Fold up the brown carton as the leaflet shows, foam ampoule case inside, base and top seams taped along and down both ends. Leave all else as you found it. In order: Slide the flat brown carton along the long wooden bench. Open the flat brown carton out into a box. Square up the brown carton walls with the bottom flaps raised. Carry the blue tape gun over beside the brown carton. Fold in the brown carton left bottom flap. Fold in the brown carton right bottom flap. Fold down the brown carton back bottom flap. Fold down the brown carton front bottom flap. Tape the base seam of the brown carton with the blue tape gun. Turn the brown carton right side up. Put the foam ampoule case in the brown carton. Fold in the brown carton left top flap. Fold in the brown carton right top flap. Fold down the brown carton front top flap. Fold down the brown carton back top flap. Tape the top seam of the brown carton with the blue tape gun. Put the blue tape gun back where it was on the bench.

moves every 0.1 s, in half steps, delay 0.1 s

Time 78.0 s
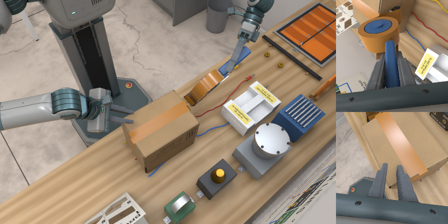C560 R477704364554578532499539408021e355654337 L566697410462565434520575563022e576647539

R475492456575522484500 L497612564534462570500e492534511
R476490454575522484506 L490614566532462569500
R475490453575522484500 L479616571532462569500
R476490451575522484505 L471614575531462571500
R474490450575522484500 L461612580531462571500
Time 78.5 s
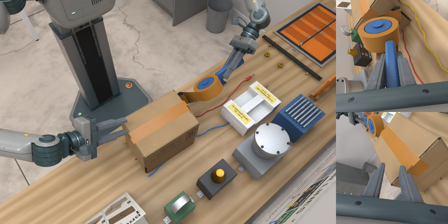C560 R472703355568548556494580440033e345665342 L566721423449558437467555577022e574654542

R474488450572522485506 L454610580532464569500
R476490451566520486500 L451606576530468565500
R477490457561518487500 L454602568526472557500
R483494466547512489500 L463594552521478544500
R489496478532508493500 L474584538514484529500e489546488
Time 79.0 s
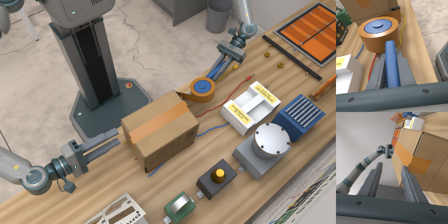C560 R467701345579512560497599485044e342677347 L558743438441546434432514572022e570664547

R494496488518506495500 L482570522507492517500e492540480
L491556513
R496498499 L494534505499498504500
hold
hold
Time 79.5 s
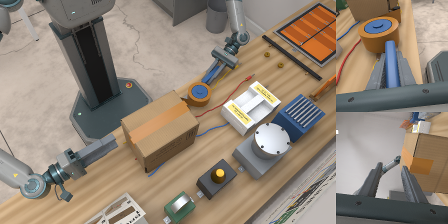C560 R466701341582500557500600500044e342681349 L555758442439543433426500567022e568671545

hold
hold
L497498500500500500528
hold
hold
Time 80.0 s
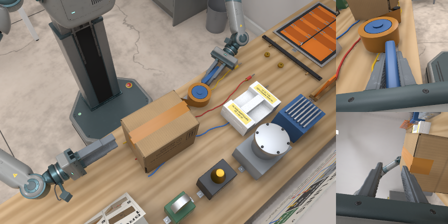C560 R466701341582500557500600500044e342681349 L555758442439542433425500567037e568672545

L499500502
L498480499
R499500502 L498446496502500504500
L493412483510498514500
R498504503 L485398465520496527500
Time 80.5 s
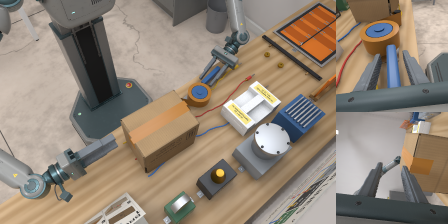C560 R466701341582500557500600500044e342681349 L555754442439542433425498567050e568671545

R496508502 L477396439534494546497
R497512500 L467398415546492564500e528484422
R498516499 L462400395557492579500e528496390
R497518500 L458402382563490588500e525502374
R497518500 L458402375566490593500e517508368
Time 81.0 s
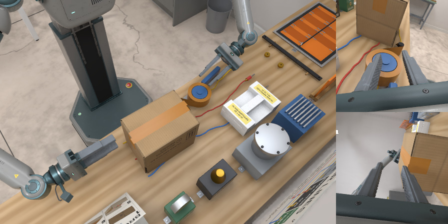C560 R466703341582500557500600500044e342682350 L549734427427534440432453556047e572665537

R498518503 L458402372570488596500e510510368
R498518503503500502500 L459404374571486594497e504510376
R499520504507502507500 L462412380572486592500e499508387
R502526504517504517500 L466432393575482587500e497504410
R507534505531508532500 L471458413581480579500e498494433
